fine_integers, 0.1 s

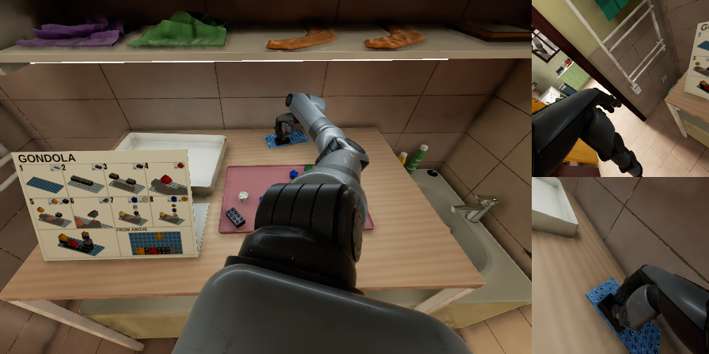R 218 -879 45, 10 -3 -99, 79 -61 10, 4, tips 19 38 121, 25 60 124, 6 59 123, -14 43 56. L 551 87 349, 0 0 -100, -100 0 0, 96, tips 17 13 122, 29 -106 123, 6 -107 125, -18 -107 121. Base. Head -75 45. Camera 71 -78 595, 19 -69 -70, -96 -27 0
21806,-87920,4477,27508,13486,1161,448,1946,3849,12055,2469,5992,12375,560,5902,12294,-1359,4312,5629,55133,8704,34861,22208,-22209,4,9600,1693,1265,12196,2906,-10598,12349,560,-10691,12459,-1799,-10700,12100,0,0,0,-13019,7791

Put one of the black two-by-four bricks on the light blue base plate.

21939,-88003,4055,27512,13480,1174,0,1997,5485,11355,2376,5043,12014,560,5078,11929,-1350,4321,5631,55162,8663,34851,22209,-22209,-5,9600,1693,1265,12196,2906,-10598,12349,560,-10691,12459,-1799,-10700,12100,2,0,2,-13016,7791
